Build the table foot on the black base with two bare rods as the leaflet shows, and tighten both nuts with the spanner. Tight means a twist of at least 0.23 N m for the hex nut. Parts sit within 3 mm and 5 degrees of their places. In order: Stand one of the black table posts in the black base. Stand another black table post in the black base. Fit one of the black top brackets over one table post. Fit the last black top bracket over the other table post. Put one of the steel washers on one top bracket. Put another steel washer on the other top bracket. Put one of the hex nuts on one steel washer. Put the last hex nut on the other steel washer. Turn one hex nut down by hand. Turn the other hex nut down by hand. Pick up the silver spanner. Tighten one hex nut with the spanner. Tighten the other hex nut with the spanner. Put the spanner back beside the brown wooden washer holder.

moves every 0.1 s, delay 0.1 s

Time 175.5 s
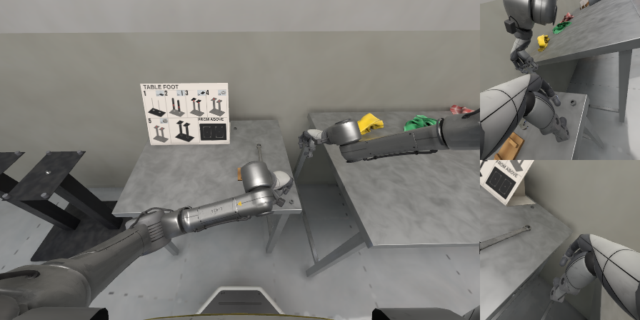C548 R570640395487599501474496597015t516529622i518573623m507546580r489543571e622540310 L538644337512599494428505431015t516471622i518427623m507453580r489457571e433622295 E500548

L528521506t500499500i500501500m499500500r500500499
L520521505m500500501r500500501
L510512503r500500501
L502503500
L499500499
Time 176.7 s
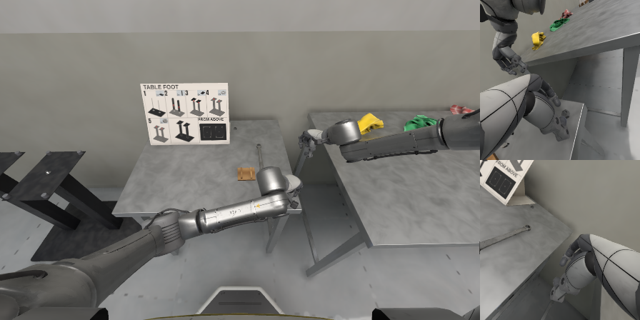C548 R570640395487599501474496597015t516529622i518573623m507546580r489543571e622540310 L549653340512599494428504431013t516470622i518429623m507453580r489457571e444623294 E500548

hold
L500505499
L500512498500499500500
L500512498
L500507499
L500502499
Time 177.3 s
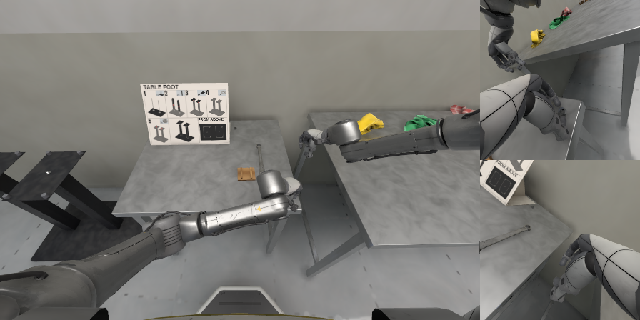C548 R570640395487599501474496597015t516529622i518573623m507546580r489543571e622540310 L549657339511599494428504430013t516470622i518429623m507453580r489457571e444624293 E500548

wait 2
Lt500498501i500503500
Lt500496501i500505500
hold
Lt501496500i501505500
Lt501495500i501505500
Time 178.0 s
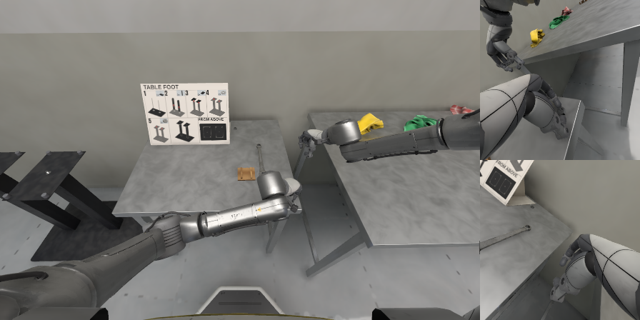C548 R570640395487599501474496597015t516529622i518573623m507546580r489543571e622540310 L549657339511599494428504430008t517467622i518432624m507453580r489457571e444624293 E500548

Li501505500
Lt500499500i500502499
Lt500495498i500505497m500500497r500500498
Lt500492497i501509495r500500497
Lt501491497m500500496r500500497
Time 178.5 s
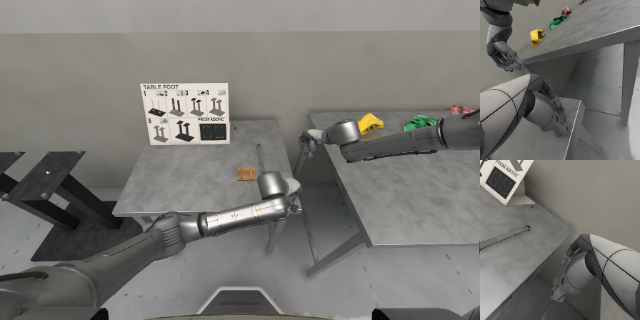C548 R570640395487599501474496597015t516529622i518573623m507546580r489543571e622540310 L549657339512599494428504430004t517465622i519435624m507453580r489456571e444624293 E500548

Lt501491497m500500497r500500497
Lt500491498m500500497r500500497
L499497500t500491498m500500497r500500497
L499493500t500491498m500500497r500499497
L494488502t500491497m500500497r500499497
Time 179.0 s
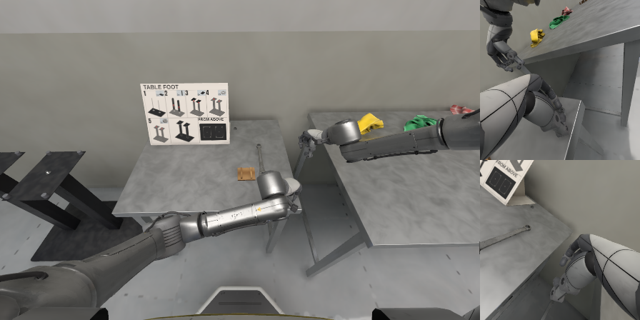C548 R570640395487599501474496597015t516529622i518573623m507546580r489543571e622540310 L549657340511599494428504430003t517464622i519436623m507453574r489456565e444624293 E500548

L484485506500502500500t500491497m500500497r500499497
L473485512500503500500
L465485517500504500500t500491497m500499497r500499498
L460486519500505500500e464485516
L458488519500506500500
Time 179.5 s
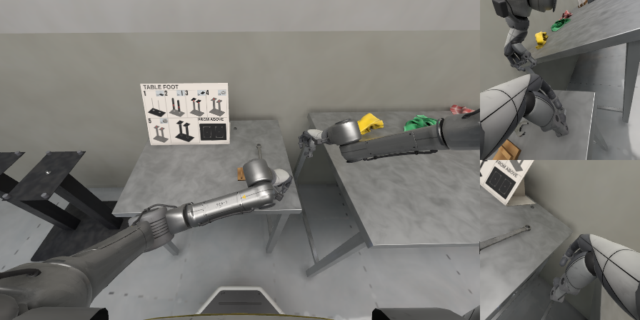C548 R570640395487599501474496597015t516529622i518573623m507546580r489543571e622540310 L537650345511599494425505434004t517464622i519436623m507453569r489455561e435621297 E500548

L458492520500506500500
L458496521500505500500
L457498521499505500500
L456498520499505500500
L457499520500506500500
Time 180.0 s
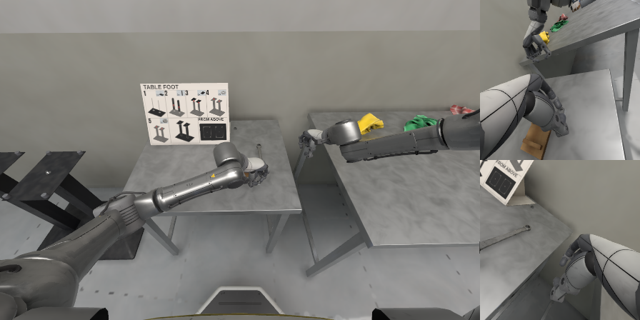C548 R570640395487599501474496597015t516529622i518573623m507546580r489543571e622540310 L514647357511599493419505442004t517464622i519436623m507452568r489454561e415613302 E500548

L457499520500506500500
L457499520500505500500
L457499520500505500500
L457499520500505500500
L457499520499505500500
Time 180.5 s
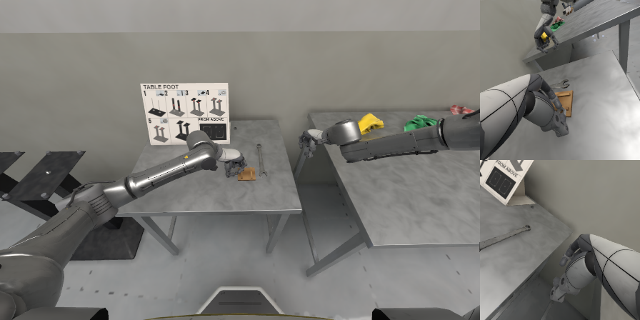C548 R570640395487599501474496597015t516529622i518573623m507546580r489543571e622540310 L491647368510599492413505451004t517464622i519436623m507452568r489454561e398603303 E500548

L458498521499505500500t500491497i501508497m500499499r500499499
L458498521500505500500t500491497
L457499520500506500500t500491497
L457499520500506500500t500491497
L460499518500505500500t500491497
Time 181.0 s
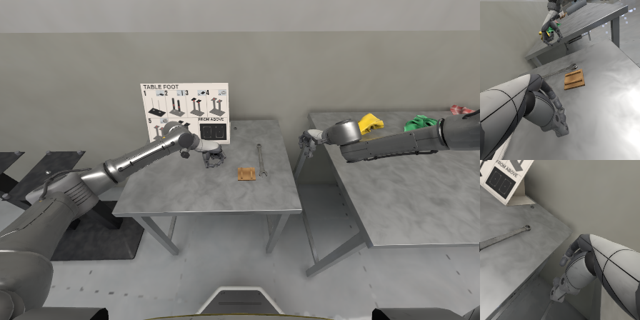C548 R570640395487599501474496597015t516529622i518573623m507546580r489543571e623540310 L468647379509599491408505460004t517464622i519436623m507451567r489453560e389593304 E500548

L466499516500504501500t500491497
L476498511500503501500t500491497
L489498504t500491497
Lt500491497
Lt500491497
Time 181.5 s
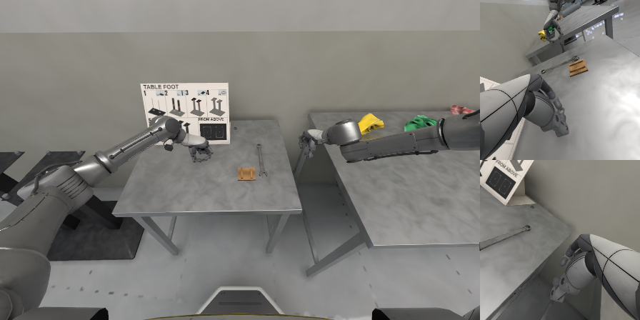C548 R570640395487599501474496597015t516529622i518573623m507546580r489543571e623540309 L455647385509599490406505466004t517464622i519436623m507451567r489453560e387588306 E500548

L500499499t500491497
Lt500491497 B503501502
Lt500491497 B511505509
Lt500491497 B522511519
Lt500491497 B531517527
Lt500491497 B538521533
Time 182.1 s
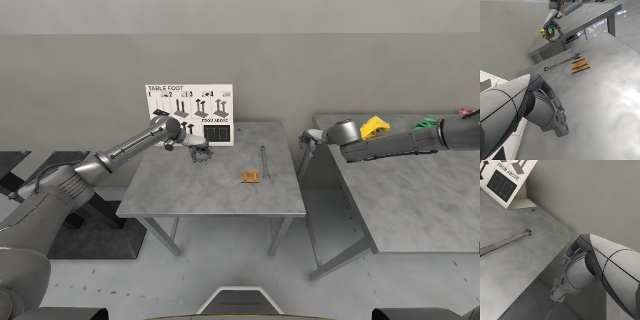C547 R570640396486599501474495597015t516529622i518573623m507546580r489543571e621541311 L455646386508599491406504465004t517464622i519436623m507451567r489453560e386589308 E500548

Lt500491497 B542523537
Lt500491497 B543523537
Lt500491497 B539521534
Lt500491497 B532517529
Lt500491497 B523512520
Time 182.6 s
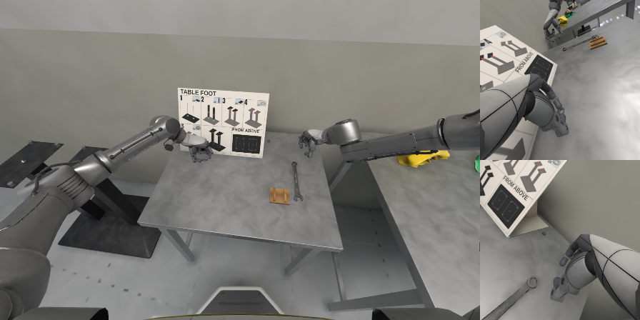C548 R570641395487599501474496597015t516529622i518573623m507546580r489543571e623540309 L456647385508599490406504465004t517464622i519436623m507451567r489453560e388588305 E500548

Lt500491497 B512506510
Lt500491497
Lt500491497
Lt500491497
Lt500491496
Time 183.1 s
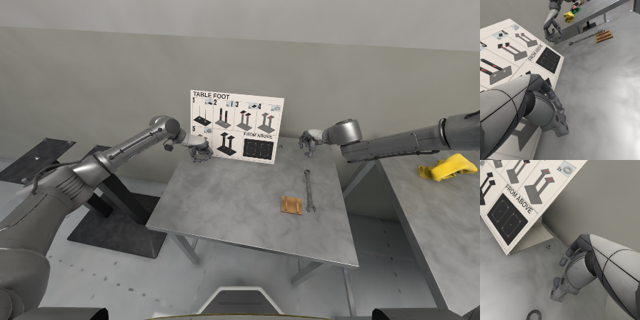C548 R570640395487599501474496597015t516529622i518573623m507546580r489543571e623540309 L455646385508599491406505465004t517464622i519436623m507451567r489453560e387588306 E500548

Lt500491496
Lt500491497
Lt500491497
Lt500491497
Lt500491497
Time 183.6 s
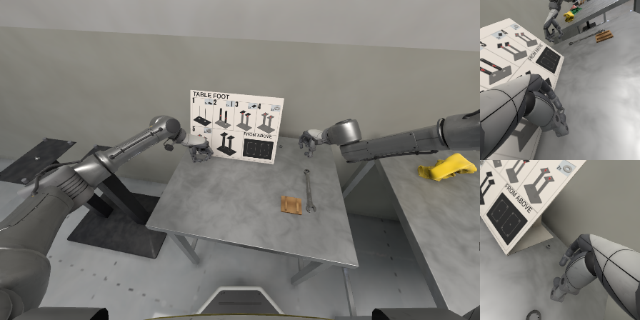C548 R570640395487599501474496597015t516529622i518573623m507546580r489543571e623540309 L456647385508599490406504465004t517464621i519436623m507451567r489453560e387588306 E500548

Lt500491497
R493502507500497500500t500502500i500499500m500501499 Lt500491497
R486507518500493500500t500500501i500500501m500501500 Lt500491497
R479511528500489500500t500501500i500499500 Lt500491497
R475513533501487500500i500499500 Lt500491497
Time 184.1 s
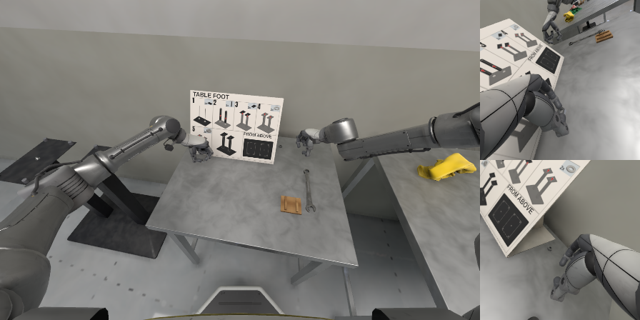C548 R567642399487599500469496595014t516529622i518573623m507547580r489543571e619542313 L455647385508599490406504465004t517464621i519436623m507451567r489453560e387588306 E500548

R474513535501488499500 Lt500491497
R475514534501490499500 Lt500491497
R478513530501494500500 Lt500491497
R482514523501498500500 Lt500491497
R489509514 Lt500491497
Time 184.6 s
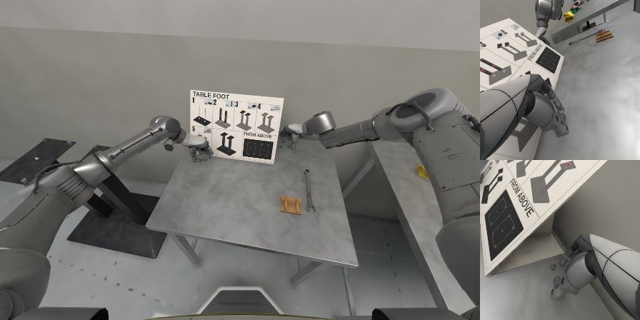C548 R555650417487599497451496587014t516530622i518572624m507547580r489543571e595552327 L456647385508599490406504465004t517464621i519436623m507451567r489453560e388588306 E500548

Lt500491497
Lt500491497
Lt500491497
Lt500491497
Lt500491497
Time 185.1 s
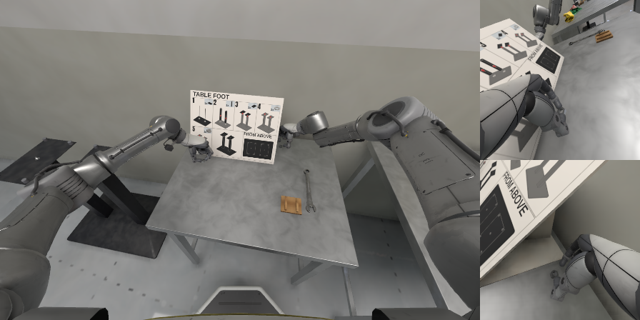C548 R551653421487599498451496587014t516530622i518572624m507547580r489543571e589556329 L455647385508599490406504465004t517464621i519436623m507451567r489453560e387588306 E500548

R500502499500498500500 Lt500491497
R499507499500494500500 Lt500491497
R498512498500491500500e485529499 Lt500491497
R498510498501492500500e488530499 Lt500491497
R500507497500494500500e489523497 Lt500491497
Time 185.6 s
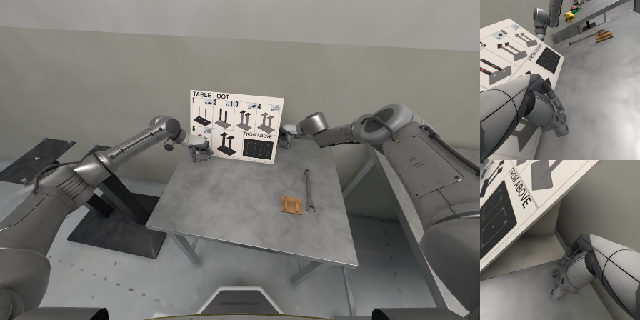C548 R551656421488599497444496583014t516530622i518572624m507547580r489543571e586562329 L456647385508599490406504465004t517464621i519436623m507451567r489453560e388588306 E500548

Re491515499 Lt500491497
Lt500491497
Rt500499501 Lt500491497
Lt500491497
Rt500501501i500498500 Lt500491497
Rt500503501i500495500 Lt500491497
Rt501504501 Lt500491497
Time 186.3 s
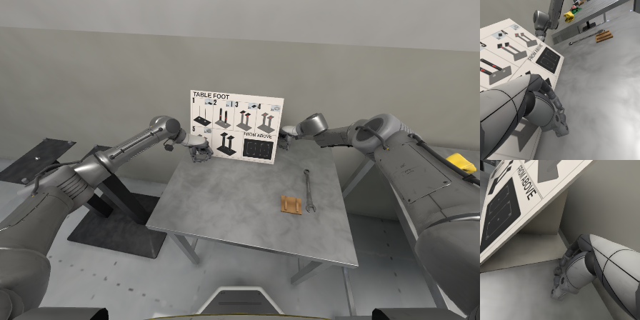C548 R551657421488599496440496580013t516531621i518572623m507547580r489543571e584566329 L456647385508599490406505465004t517464621i519436623m507451567r489453560e388589306 E500548

Ri501495500 Lt500491497
Rt501504500i501495500 Lt500491497
Rt501504500 Lt500491497
Rt500499500i499500500 Lt500491497
Rt500503499i500497498m500500499r500500499 Lt500491497
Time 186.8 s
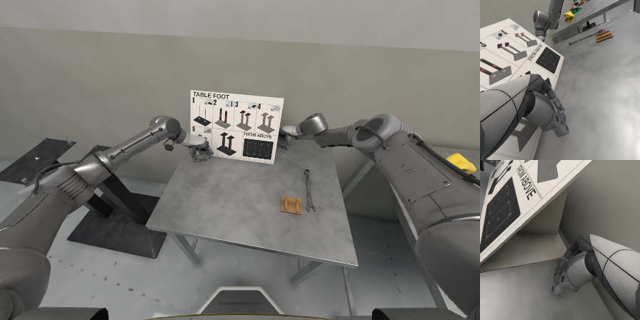C548 R551657421488599496440496580005t517535622i519565624m507547580r489543571e584566329 L456647385508599490406504465004t517464621i519436623m507451567r489453560e388589306 E500548

Rt500507498i501493497m500500496r500500497 Lt500491497
Rt501509498i502491497 Lt500491497
Rt500508498m500500497r500500497 Lt500491497
Rt500509498i501492497m500500497r500500497 Lt500491497
R500499497t501509498m500500497r500500497 Lt500491497
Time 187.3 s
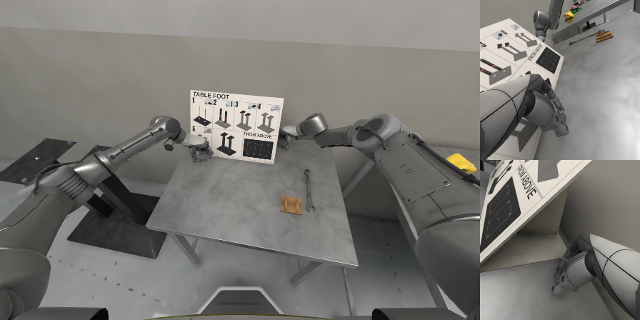C548 R551657421488599496440496580004t517536621i519564623m507547576r489543568e584566329 L456647385508599490406504465004t517464621i519436623m507451567r489453560e388589306 E500548

R500495497t501509498m500500497r500500497 Lt500491497
R502490494t500508498m500500497r500501497e508494499 Lt500491497
R508485486t500508497m500500497r500501497e523484494 Lt500491497
R514484475t500508497m500500497 Lt500491497
R519483466t500508497m500500497r500501498 Lt500491497
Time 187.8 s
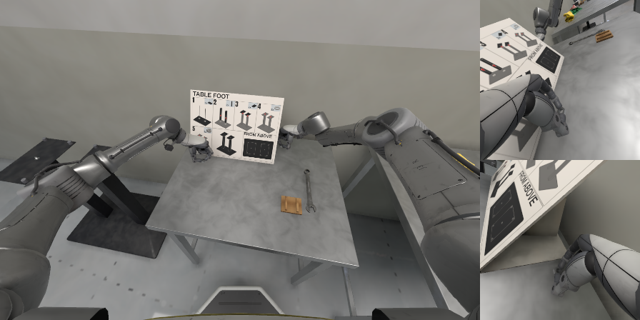C548 R553654418488599496440496580004t517536622i519564623m507548571r489544563e591561327 L456647385508599490406504465004t517464621i519436623m507451567r489453560e388588306 E500548

R519484460500497500500t500508497m500501498 Lt500491497
R511486455500490501500t500508498m500501498r500501499 Lt500491497
R504489453499484501500t500508498r500502499 Lt500491497
R499491452499481500500t500508498 Lt500491497
R493493455499479500500t500508497 Lt500491497
